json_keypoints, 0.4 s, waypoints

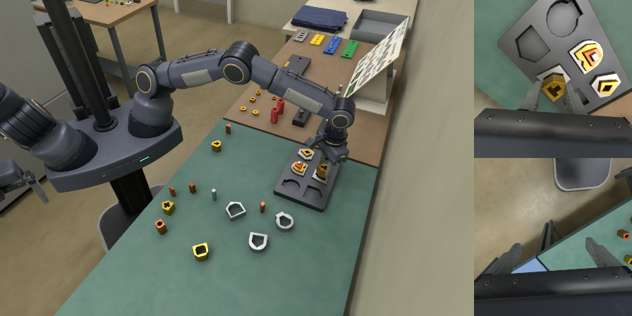R 352 -272 240, 0 0 -100, 0 100 0, 110. L 566 538 78, 0 0 -100, -97 24 0, 39. Base. Camera 950 -57 807, -58 38 -72, 55 83 -1
{"right": {"points": [352.2, -272.2, 359.9, 352.0, -337.1, 239.9, 352.0, -207.1, 239.9]}, "left": {"points": [566.5, 538.7, 197.9, 537.7, 545.4, 77.9, 594.9, 531.5, 77.8]}, "base": [0.0, 0.0, 0.000]}

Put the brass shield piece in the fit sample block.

{"right": {"points": [352.3, -272.0, 359.8, 352.2, -336.9, 239.8, 352.2, -206.9, 239.9]}, "left": {"points": [566.6, 536.9, 194.6, 556.5, 539.2, 74.6, 576.8, 534.0, 74.6]}, "base": [0.3, -0.4, -0.001]}
